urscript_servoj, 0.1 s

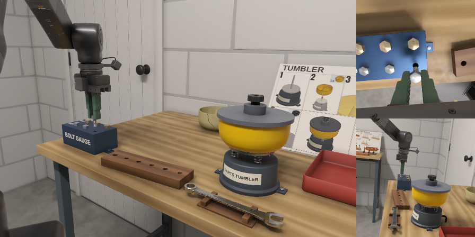R joints 17 43 78 0 59 42, 560 -224 118, 0 0 -100, -86 -51 0, 16. Torso joints 464. Base. Camera -278 -151 318, 89 -37 -25, -38 -93 1
servoj([0.3013, 0.7571, 1.3558, -0.0005, 1.0271, 0.7393])
rq_move(218)
set_torso([0.464])
set_base([0.000, 0.000, 0.0000])

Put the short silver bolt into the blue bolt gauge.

servoj([0.3012, 0.7564, 1.3570, 0.0008, 1.0249, 0.7398])
rq_move(255)
